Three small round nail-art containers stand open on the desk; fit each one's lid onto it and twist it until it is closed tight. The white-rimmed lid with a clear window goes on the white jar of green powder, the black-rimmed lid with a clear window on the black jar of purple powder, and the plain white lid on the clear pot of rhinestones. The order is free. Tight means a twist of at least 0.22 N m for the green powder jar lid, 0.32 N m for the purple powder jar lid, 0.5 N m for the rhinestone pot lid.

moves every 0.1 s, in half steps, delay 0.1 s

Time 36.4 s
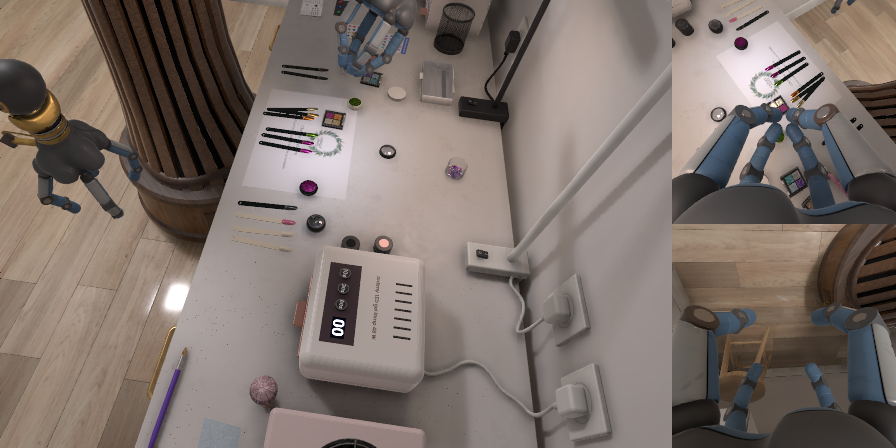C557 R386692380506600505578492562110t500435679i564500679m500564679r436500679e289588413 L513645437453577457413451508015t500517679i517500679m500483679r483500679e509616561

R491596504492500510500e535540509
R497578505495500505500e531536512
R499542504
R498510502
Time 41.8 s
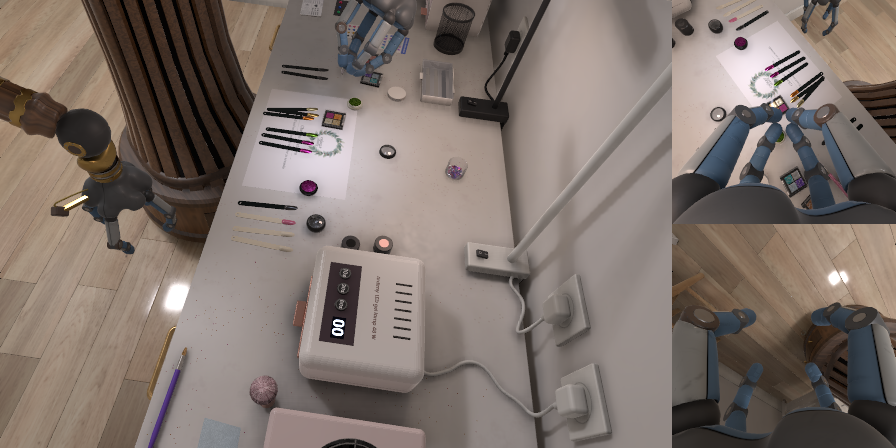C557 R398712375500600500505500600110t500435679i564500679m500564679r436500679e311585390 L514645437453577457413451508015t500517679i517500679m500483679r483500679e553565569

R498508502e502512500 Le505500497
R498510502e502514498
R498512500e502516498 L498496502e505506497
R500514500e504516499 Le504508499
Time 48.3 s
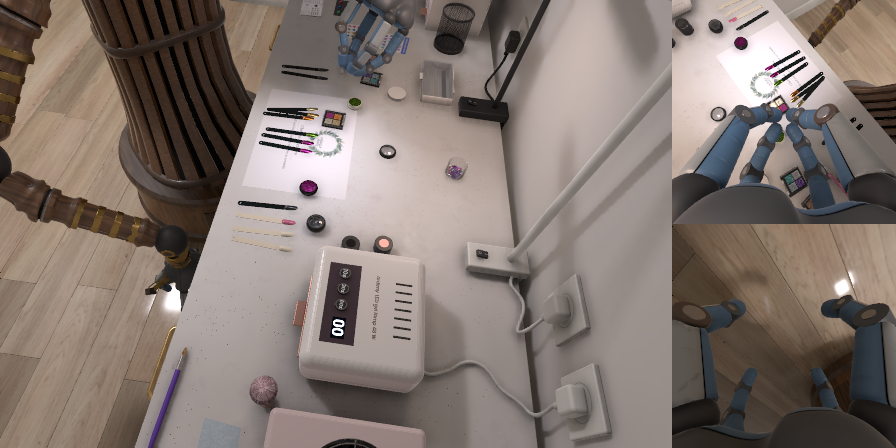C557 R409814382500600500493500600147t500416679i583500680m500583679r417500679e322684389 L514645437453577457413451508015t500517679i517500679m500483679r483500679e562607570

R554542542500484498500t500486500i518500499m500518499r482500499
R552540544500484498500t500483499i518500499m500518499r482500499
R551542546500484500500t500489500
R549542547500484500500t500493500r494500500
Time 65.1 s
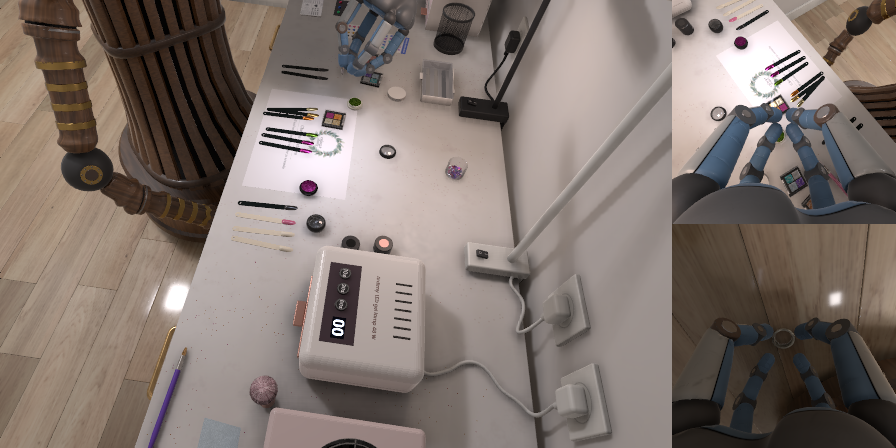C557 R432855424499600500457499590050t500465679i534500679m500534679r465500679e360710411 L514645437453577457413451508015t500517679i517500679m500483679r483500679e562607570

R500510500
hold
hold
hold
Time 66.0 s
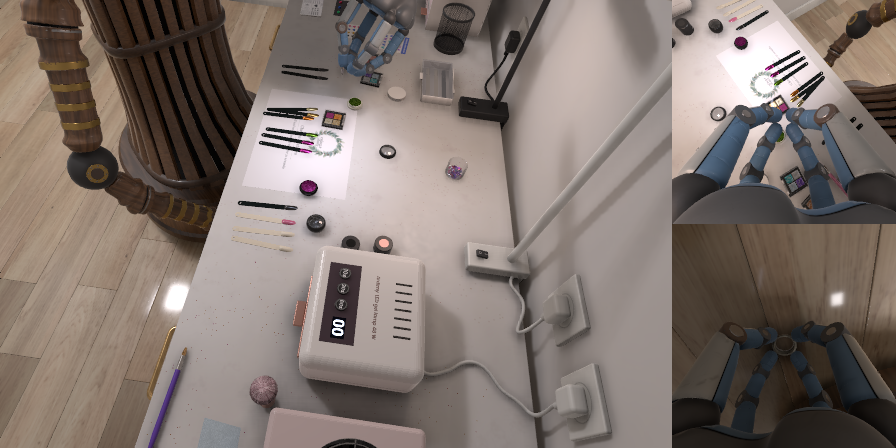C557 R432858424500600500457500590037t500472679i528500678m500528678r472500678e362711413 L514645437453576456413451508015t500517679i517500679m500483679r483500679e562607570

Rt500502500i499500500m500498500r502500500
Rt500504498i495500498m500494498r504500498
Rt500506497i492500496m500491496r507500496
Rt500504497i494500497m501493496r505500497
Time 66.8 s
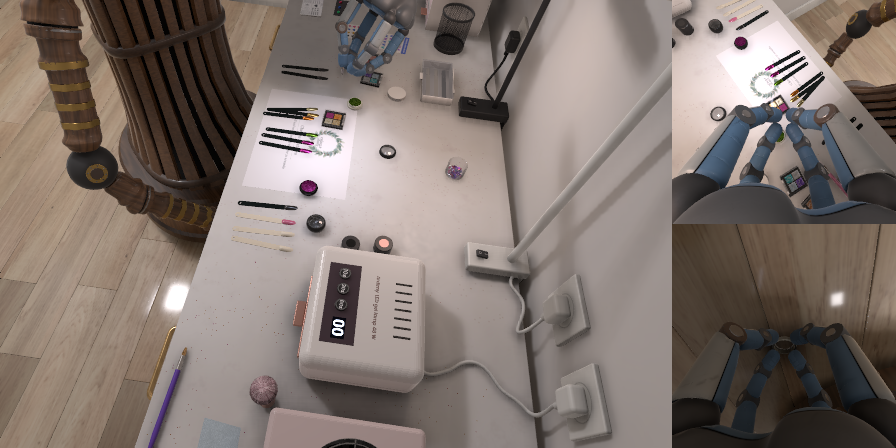C557 R432857424500600500457500590028t500476677i525501677m500523676r477500676e361711413 L514645437453576456413451508015t500517679i517500679m500483679r483500679e562607570

hold
R500500500t500504499r502500499
R500498500
Rm501496498r503500499
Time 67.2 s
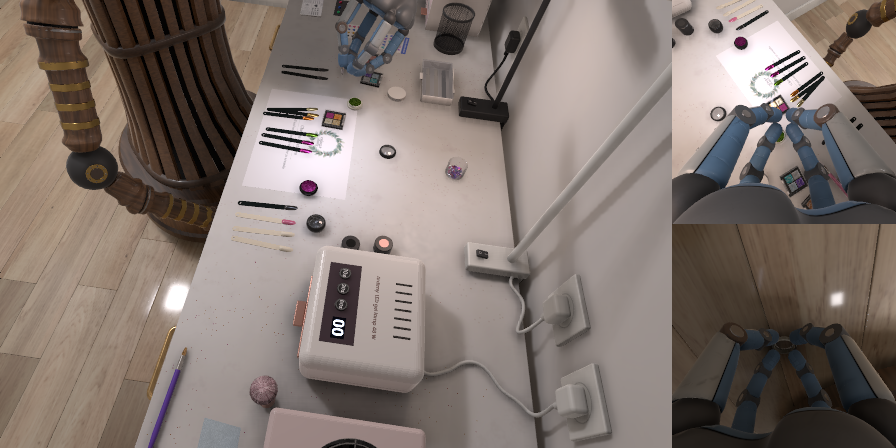C557 R432857424500600500457500590027t500476677i524501677m500523677r478500677e361711412 L514645437453576456413451508015t500517679i517500679m500483679r483500679e562607570

R500498500t500502499i496498498m501497498r501500499
R500496500
hold
Rt500502499i497498499m501499500r500499500
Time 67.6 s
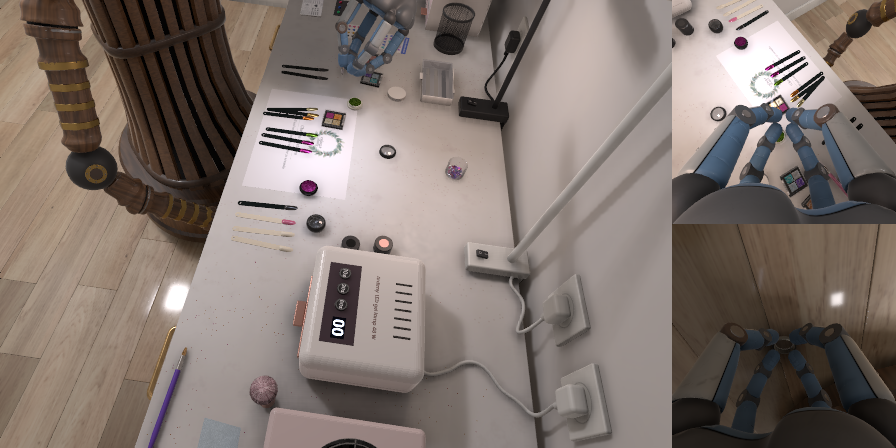C557 R432857424500600500457500590028t500476678i524500677m500523677r477500676e361711412 L514645437453576456413451508015t500517679i517500679m500483679r483500679e562607570

R498498500
hold
Rm501497499r502500499
Ri498500499m500499499r501500499
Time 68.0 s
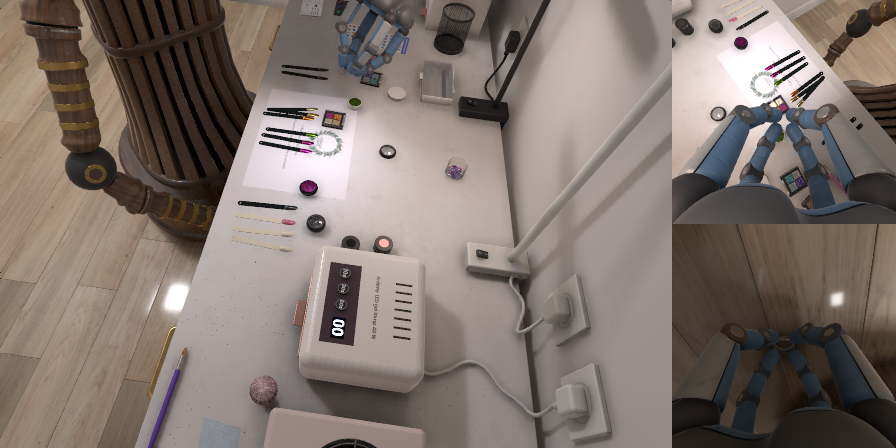C557 R431857424500600500457500590028t500476678i524499677m500524677r477499677e361710412 L514645437453576456413451508015t500517679i517500679m500483679r483500679e562607570

R500500500t500499500i500501500m499500500r500501500
R500502500i501500500m500501500r499500500
Rt500498500i502500500m500502500r498500500
Rt500497500i503499500m500503500r497500500
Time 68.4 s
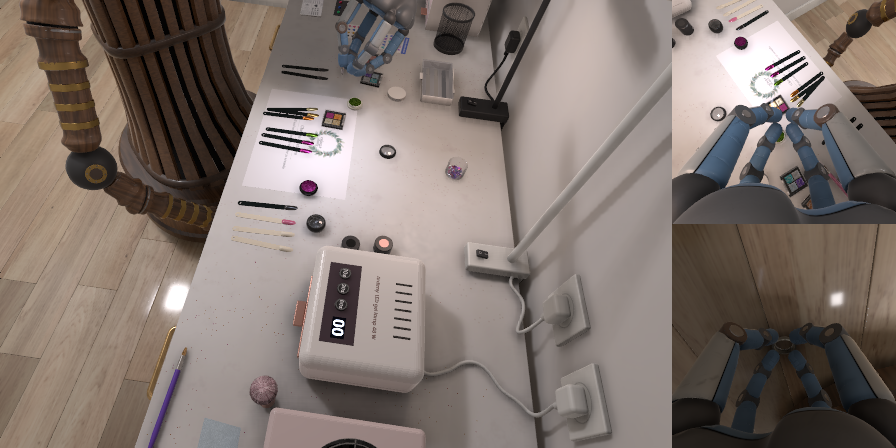C557 R431857424500600500457500590029t500475678i525500677m500524677r476500676e361711412 L514645437453576456413451508015t500517679i517500679m500483679r483500679e562607570

R500502500t500495500i504500500m500505500r495500500
Rt500494501i506500501m500507501r493500502
Rt500495501i506500501m500506501r494500502
R500500500t500496501m500505501r495500502
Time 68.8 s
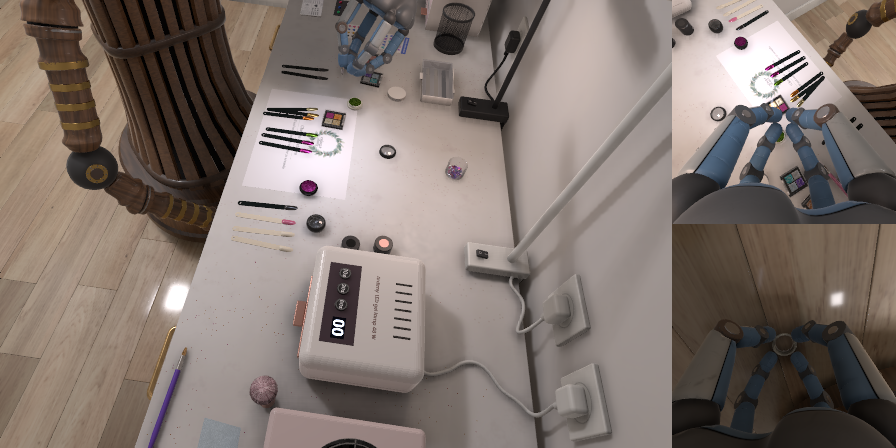C557 R431857424500600500457500590041t500469678i530500678m500530678r471500677e361711412 L514645437453576456413451508015t500517679i517500679m500483679r483500679e562607570

R500502500
Ri502500501
Rr499500500
hold
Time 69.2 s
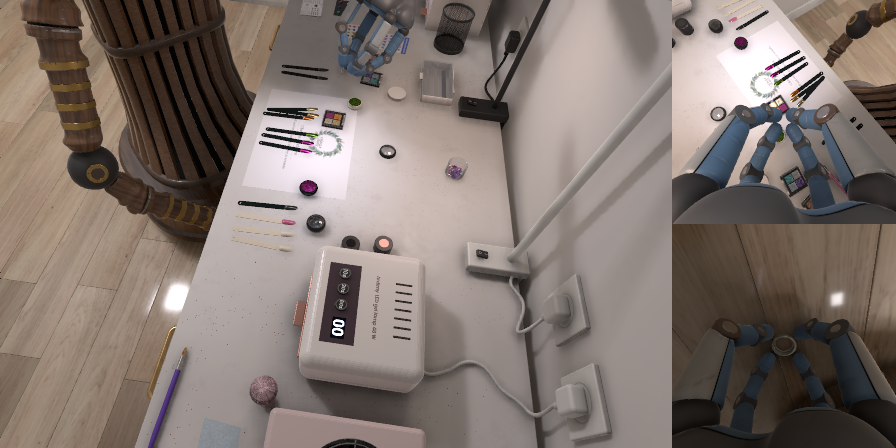C557 R431858424500600500457500590048t500466679i533499679m500533678r467500679e362711413 L514645437453576456413451508015t500517679i517500679m500483679r483500679e562607570

Rr499500500
hold
hold
R500500502
hold
hold
R500500500
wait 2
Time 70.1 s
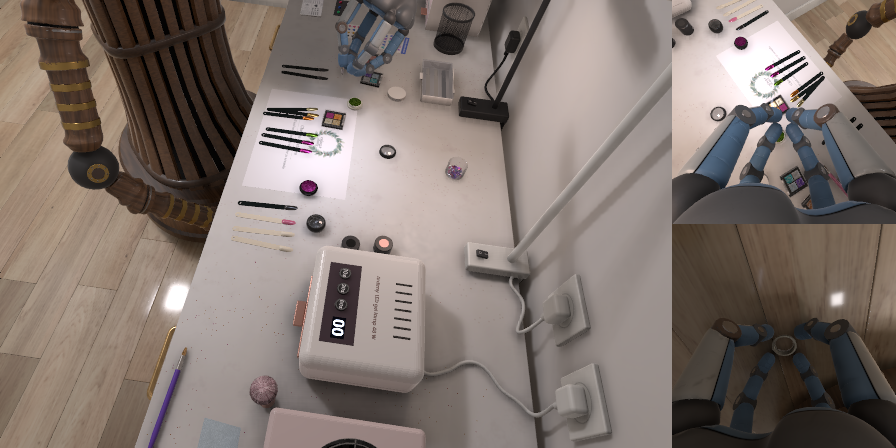C557 R432858424500600500457500590048t500466679i534499679m500534678r466500679e362711413 L514645437453576456413451508015t500517679i517500679m500483679r483500679e562607570

Rt500506500i494501500m500496500r505500500
Rt500510500i490501500m500490500r510500500
Rt500502499i496500498m500497499r504500499
Rt500505498i491500496m500491497r509500497
Rt500506497i491500496m500491496r509500496
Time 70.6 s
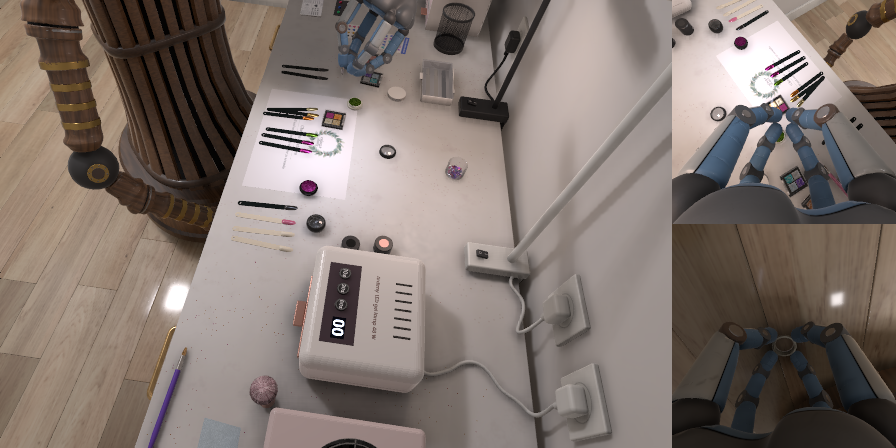C557 R432858424500600500457500590036t500472678i528500678m500528678r472500678e362711413 L514645437453576456413451508015t500517679i517500679m500483679r483500679e562607570

Ri491500497
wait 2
R500498500
hold
R500498500
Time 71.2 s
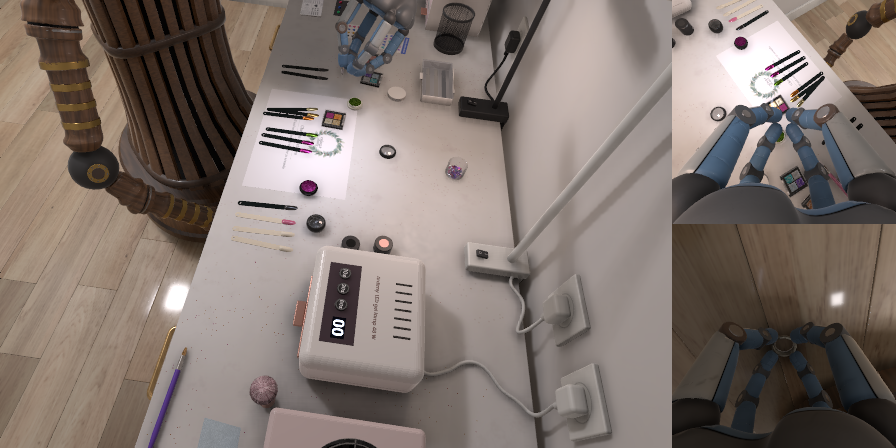C557 R432858424500600500457500590033t500474678i526500678m499527678r474499678e362711413 L514645437453576456413451508015t500517679i517500679m500483679r483500679e562607570

R500496500
hold
R500496500
R500494500
hold
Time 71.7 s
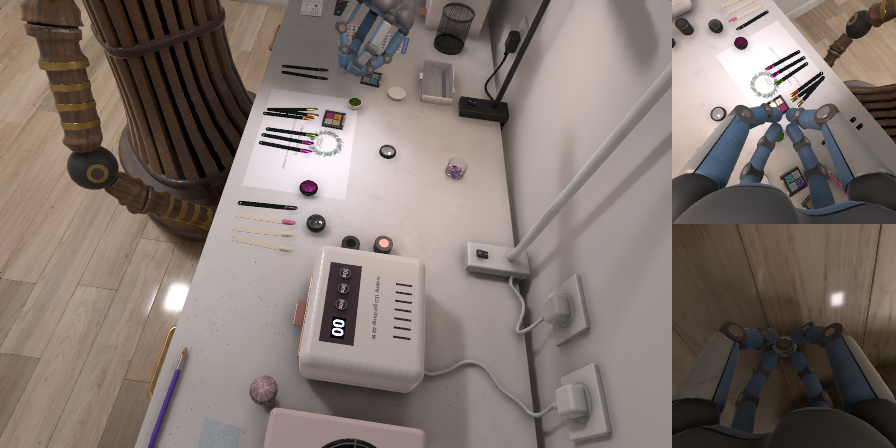C557 R432857424500600500457500590033t500474678i526500678m499527678r474499678e362711413 L514645437453576456413451508015t500517679i517500679m500483679r483500679e562607570

R498494500
hold
R500496500
hold
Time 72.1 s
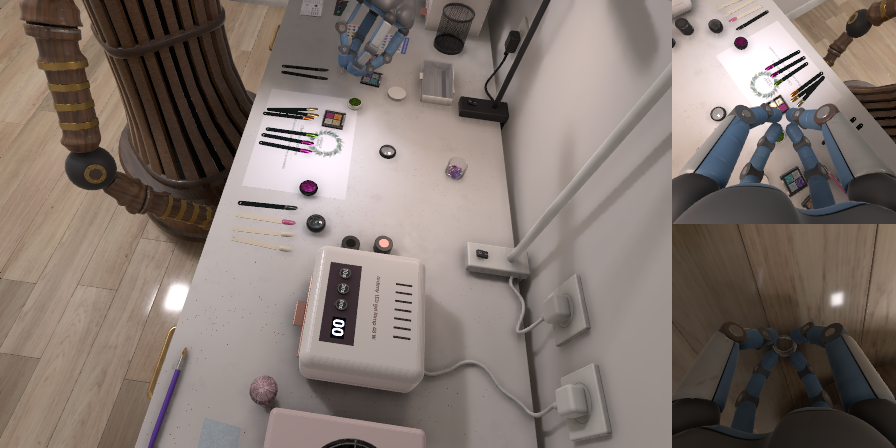C557 R432856424500600500457500590033t500474678i526500678m499527678r474499678e361710412 L514645437453576456413451508015t500517679i517500679m500483679r483500679e562607570

Ri491500496m501492497r508502496
hold
hold
R500498500
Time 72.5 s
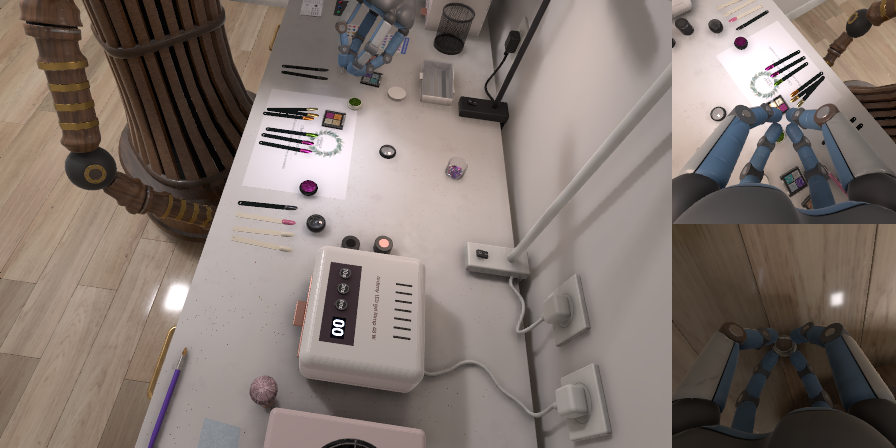C557 R432856424500600500457500590033t500474678i526500678m500527678r474500678e361710412 L514645437453576456413451508015t500517679i517500679m500483679r483500679e562607570

R500496500
R498492500
R498490500e492500500
R500488500e492500500
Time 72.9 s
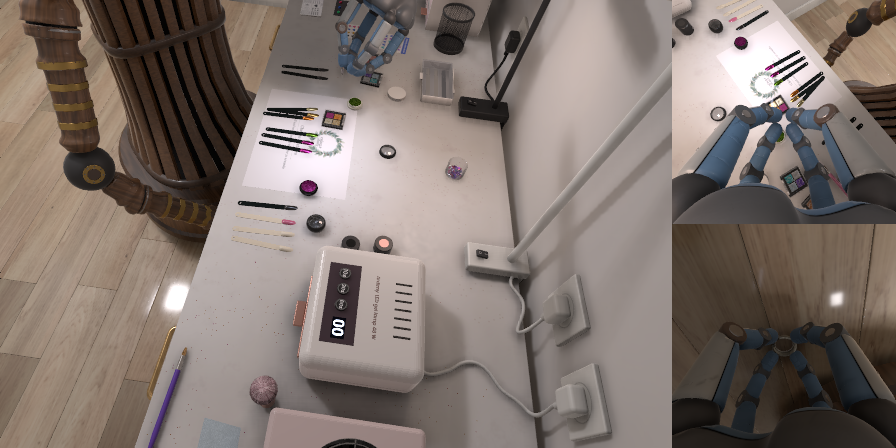C557 R431855424500600500457500590033t500474678i526500678m500527678r474500678e360710411 L514645437453576456413451508015t500517679i517500679m500483679r483500679e562607570

R502486502
R500486500
R500486500
R500488500r507500497
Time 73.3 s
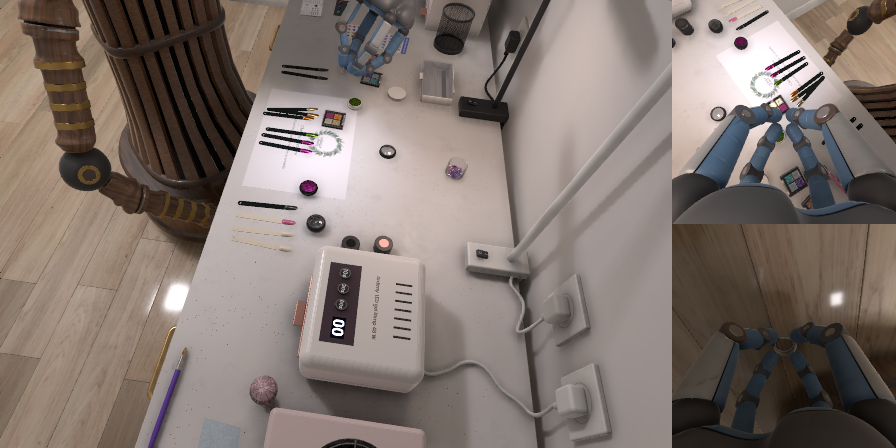C557 R432852424500600500457500590033t500474678i526500678m500527678r474500678e358709410 L514645437453576456413451508015t500517679i517500679m500483679r483500679e562607570

R500490500
R500494500
hold
hold
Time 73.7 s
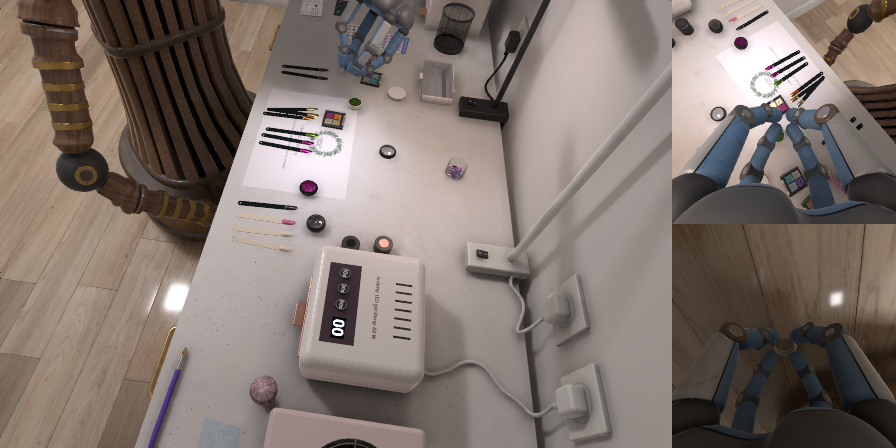C557 R432851424500600500457500590033t500474678i526500678m500527678r474500678e357709409 L514645437453576456413451508015t500517679i517500679m500483679r483500679e562607570

Rt500503499i493500497m500493497r506501498
Rm500494497r505501498
Rt500502499i494500497
Ri495500498m501495498r504501498
hold
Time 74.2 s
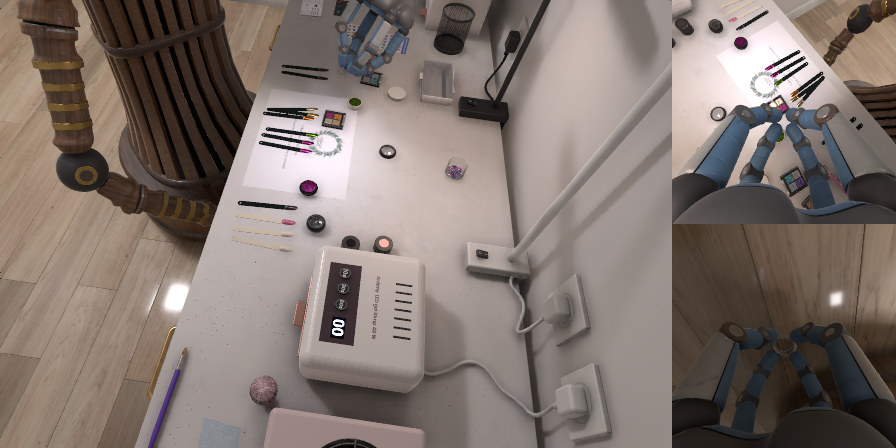C557 R432851424500600500457500590033t500474678i526500678m500527678r473500678e357709409 L514645437453576456413451508015t500517679i517500679m500483679r483500679e562607570

Rm501496498
hold
Rt500502499
hold
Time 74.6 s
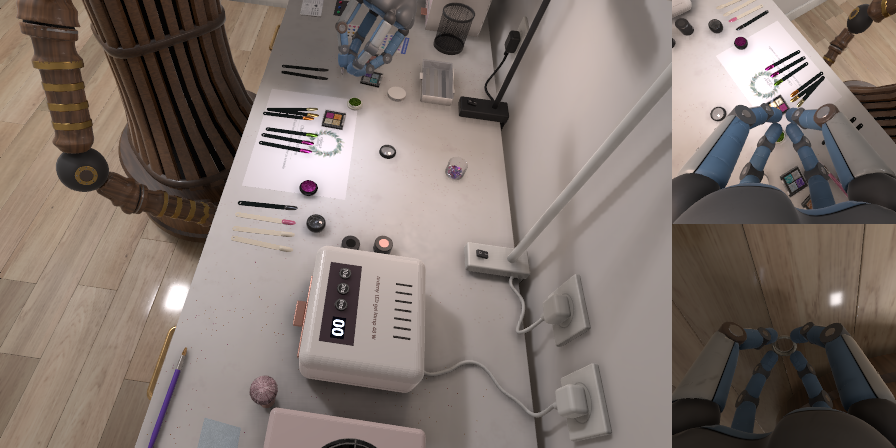C557 R432851424500600500457500590034t500474678i526500678m500527678r473500678e357709409 L514645437453576456413451508015t500517679i517500679m500483679r483500679e562607570

hold
R500494498m500495498
R499488496t500503499i494501498r505500498
R499482494
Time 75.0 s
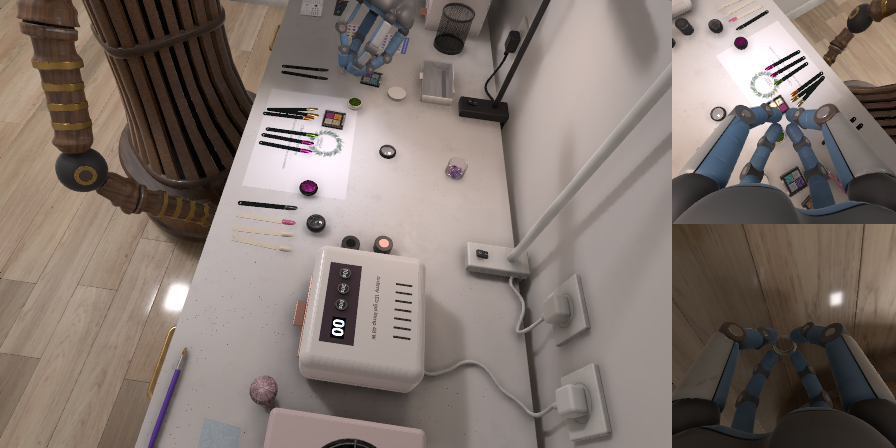C557 R432850424500600500457500590034t500474678i526500678m500527678r473500678e357709409 L514645437453576456413451508015t500517679i517500679m500483679r483500679e562607570

R496476493500502500500m501494498
R496468489i494500497
R492462483500504500500
R489458478500506500500
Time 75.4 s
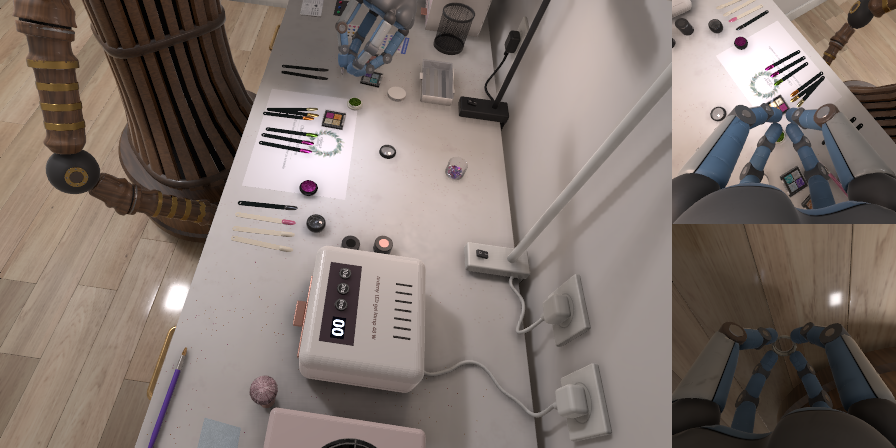C557 R431844422500600500458500591033t500474678i526500678m500527678r473500678e354706405 L514645437452576456413451508015t500517679i517500679m500483679r483500679e562607570

R484454473500508500500
R479450468502510500500
R476448462502514500500e454476477
R470446457500516502500
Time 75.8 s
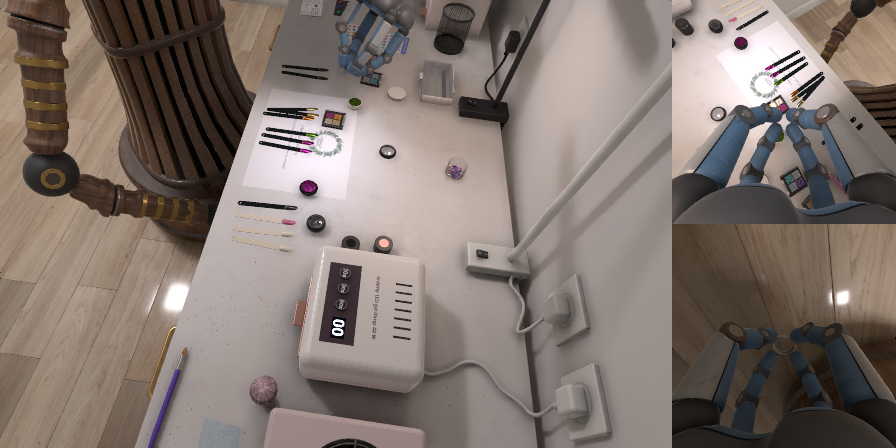C557 R427834415501600500464500593033t500474678i526500678m500527678r473500678e347701399 L514645437452576456413450508015t500517679i517500679m500483679r483500679e562607570

R466446456500516502500
R463448453500518500500
R465450452500518500500
R464452455500518500500
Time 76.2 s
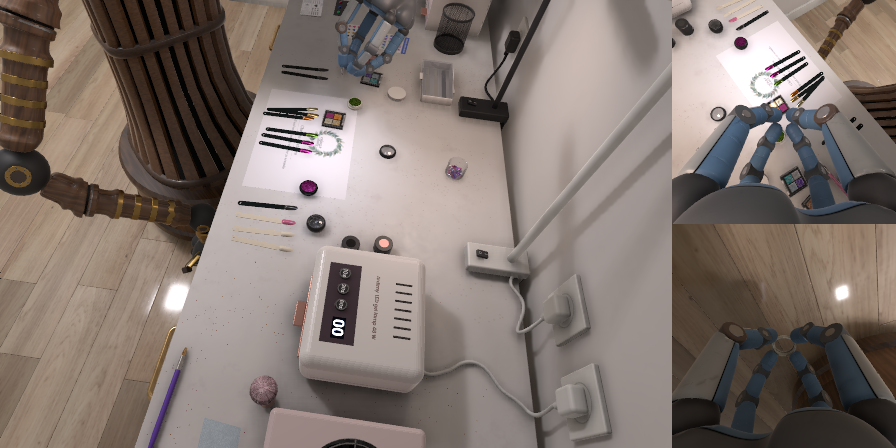C557 R420822405500600500477500597033t500474678i526500678m500527678r473500678e335694394 L514645437452576456413451508015t500517679i517500679m500483679r483500679e562607570

R464456455500518500500e453474492
R466460458502516500500e458478495
R472464463502514502500
R475470469500514502500
